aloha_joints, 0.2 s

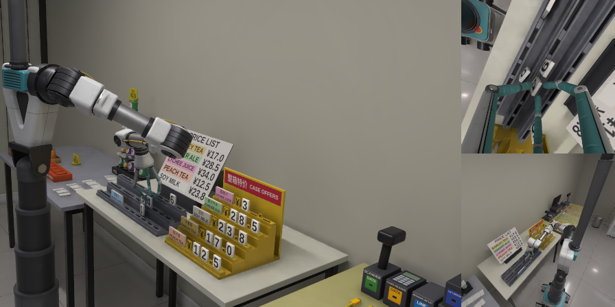R joints 54 49 -90 128 42 -85 97, 448 -157 99, 20 -6 -98, 95 -25 21, 27, tips 0 -20 199, 17 10 199, -17 10 199. Torso joints 524. Base. Camera -898 -1525 774, 79 56 -24, 59 -80 6
[0.936, 0.856, -1.571, 2.235, 0.729, -1.487, 1.693, 0.15, 0.000, -0.020, 0.199, 0.017, 0.010, 0.199, -0.017, 0.010, 0.199, 0.524, 0.000, 0.000, 0.000]

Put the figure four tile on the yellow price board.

[0.914, 0.848, -1.582, 2.207, 0.700, -1.462, 1.689, 0.11, 0.000, -0.017, 0.199, 0.014, 0.008, 0.199, -0.014, 0.008, 0.199, 0.524, 0.000, 0.000, 0.000]
